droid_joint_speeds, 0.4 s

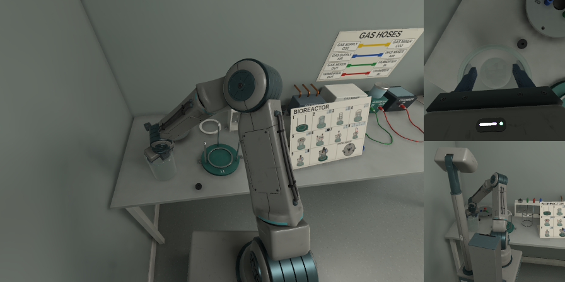R joints -9 41 45 111 -73 27 -122, 473 389 110, 30 29 -91, 71 -71 1, 75. Torso joints 574. Base. Camera 3 151 733, 67 0 -74, 1 -100 0

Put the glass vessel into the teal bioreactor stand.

[0.19, -0.13, 0.24, -0.03, 0.33, 0.17, -0.29, 0.19, 0.001, 0.000, 0.000, 0.000]
